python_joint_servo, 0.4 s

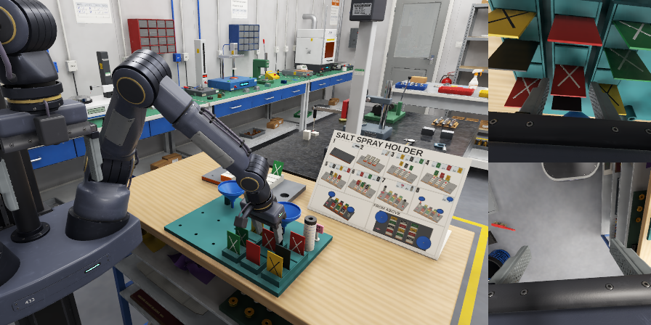R joints -44 19 -3 80 -14 94 42, 376 -30 381, 0 0 -100, 0 100 0, 110. L joints -23 47 -61 100 5 35 66, 448 427 82, -1 34 -94, -100 -1 0, 55. Torso joints 578. Base. Camera 869 -176 601, -60 70 -39, 76 65 0
right.servo_j([-0.770, 0.339, -0.058, 1.401, -0.244, 1.634, 0.726])
right.gripper.move(0.110)
left.servo_j([-0.395, 0.822, -1.060, 1.752, 0.087, 0.605, 1.144])
left.gripper.move(0.055)
torso.move(0.578)
base.move(0.000, 0.000, 0.000)

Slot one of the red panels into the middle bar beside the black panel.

left.servo_j([-0.393, 0.824, -1.058, 1.750, 0.088, 0.607, 1.144])
left.gripper.move(0.008)
